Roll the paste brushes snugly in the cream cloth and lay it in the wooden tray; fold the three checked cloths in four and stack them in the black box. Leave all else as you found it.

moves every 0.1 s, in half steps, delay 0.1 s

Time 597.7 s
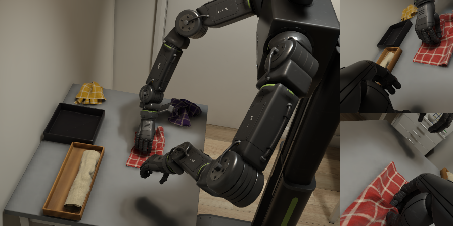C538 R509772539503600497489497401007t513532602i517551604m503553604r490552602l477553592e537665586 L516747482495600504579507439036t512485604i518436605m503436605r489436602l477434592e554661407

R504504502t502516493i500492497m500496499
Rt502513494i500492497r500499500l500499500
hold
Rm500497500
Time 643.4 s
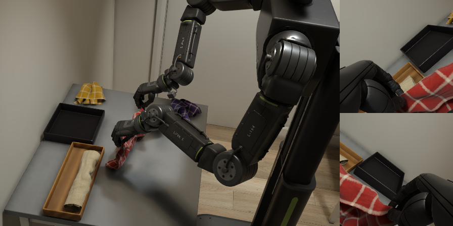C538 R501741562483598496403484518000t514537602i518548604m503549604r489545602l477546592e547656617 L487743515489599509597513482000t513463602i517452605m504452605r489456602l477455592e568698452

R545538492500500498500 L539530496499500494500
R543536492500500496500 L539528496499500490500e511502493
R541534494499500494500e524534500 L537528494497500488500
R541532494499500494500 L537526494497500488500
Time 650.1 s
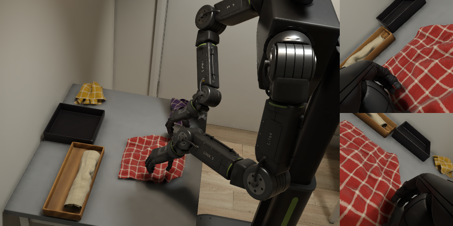C538 R534762552504600492402505519037t512515605i518564605m503564605r489564602l476566592e557673612 L520761507508599506598493481038t512486604i518436605m503436605r489435602l477434592e586698443

R407476483501496510500e464482478 L458480514501496512500
R429482485 L469484511501496510500
R459488492 L481490506
hold
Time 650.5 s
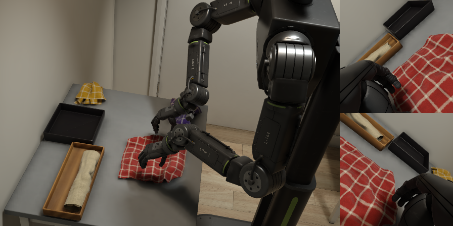C538 R521759550500600493401501517039t512513605i518565605m503566605r489566602l476567592e551670610 L513758509502600507599499483039t512487604i518435605m503434605r489434602l477432592e584698445

hold
R500498500500500502500
hold
hold
R498518500502496502500 L504518504500498502500
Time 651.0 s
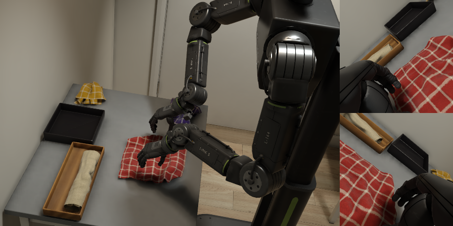C538 R520758550499600493401500517039t512513605i518565605m503566605r489566602l476567592e551669609 L513758509501600507599500484039t512487604i518435605m503434605r489434602l477432592e584698446

R496536498502494504500 L507536509500496502500
R494546497502492504500 L509548511502492504500
R496546498502492504500 L507546511502492504500
R496540498 L505540507
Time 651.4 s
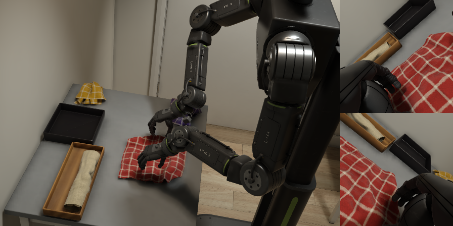C538 R519761550498600493401499515039t512513605i518565605m503566605r489566602l476567592e552672607 L513761510500600507599501485039t512487604i518435605m503434605r489434602l477432592e585699449

R500534498500496502500e502514482 L504532504500496502500
R500526498 L504526502
R500522498 L502522502
R500516498 L502516500
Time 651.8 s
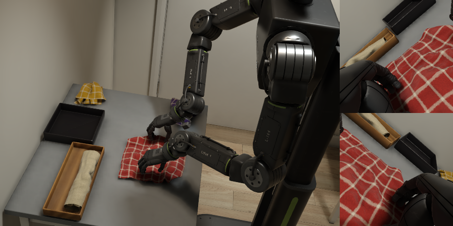C538 R518768549496600493401497512039t512513605i518565605m503566605r489566602l476567592e552674604 L514768511498600507599502489039t512487604i518435605m503434605r489434602l477432592e586700452

R502512498 L502512500
hold
hold
hold
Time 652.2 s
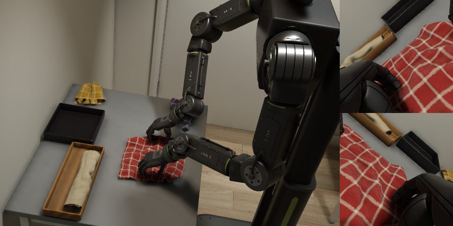C538 R518771549496600493401497511039t512513605i518565605m503566605r489566602l476567592e553676603 L514771511498600507599503489039t512487604i518435605m503434605r489434602l477432592e586700454

hold
R500500500
R500502500 L500502500
R502504500 L500504500
R502504500 L500506500
R502504500 L502506500
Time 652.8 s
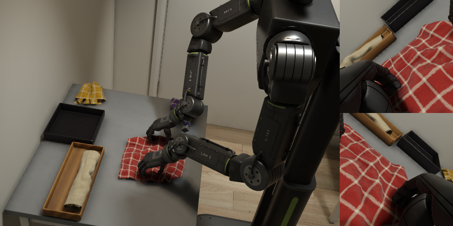C538 R518771549496600493401497511039t512513605i518565605m503566605r489566602l476567592e553676603 L514771511498600507599503489039t512487604i518435605m503434605r489434602l477432592e586700454

R500504498 L502506500
R502506498t501500500 L502506500
hold
R502504500t501504500i500499500m500499500r500495500l501496500 Lt501497500i500501500m500501500r500504500l500504500
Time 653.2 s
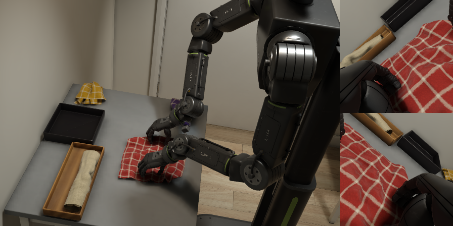C538 R518772549496600493401497511039t512513604i518565605m503566605r489566602l476567592e553676602 L514772511498600507599503489039t512486604i518435605m503434605r489434602l477432592e586700454

Rt502512498i500494499m500496499r500494500l501494500 Lt501489499i499506500m500503500r500506500l500506500
Rt502519496i500490499m500494499 Lt502481497i499510499m500505499
Rt502520495i499490498m500494498r500497500l500497499 Lt502478495i499511498m500506499l500503500
Rt501515496i499492498m500494499r500496500l500496500 L502502498t501484495i500509498m500507499r500504500l500504500
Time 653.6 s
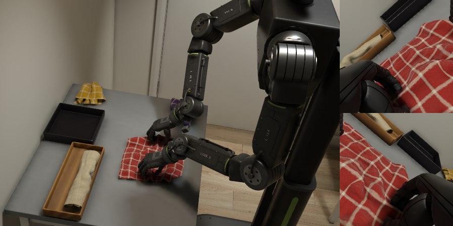C538 R518772549496600493401497511020t513527602i518558604m503562604r489560602l477562592e553676602 L514772512498600507599502489021t513474603i517442605m503438604r489440602l477438592e586700454

R502502500t500505499i500496499m500495500r500495500l500496500 L504502498t499512503i501496501m500501502r500499500l500499500
Rt500497502i500499501r500495500l500496500
R502498500r500496500l500496500 L502498500m500497502
Rm500498501r500497500l500496500
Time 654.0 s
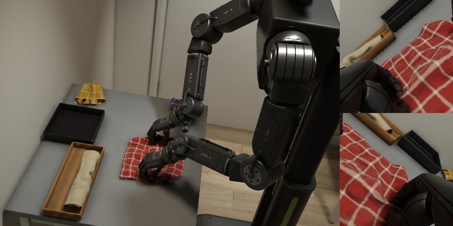C538 R518772549496600493401497511006t514535600i517553603m503556604r489555602l477557592e553677602 L513772511498600507599503489020t513475603i518442605m503441604r489440602l477438592e586700454

Rt500500501i500499500r500497500 L500502500t499506501
Rt500501500i500498500m500498500l500498500 Lt499505501m500498501
Rt500502500i500498500m500498500r500498500l500498500 Lt500505500m500498501
R502500498t499500500r500498500l500498500 Lt500505500
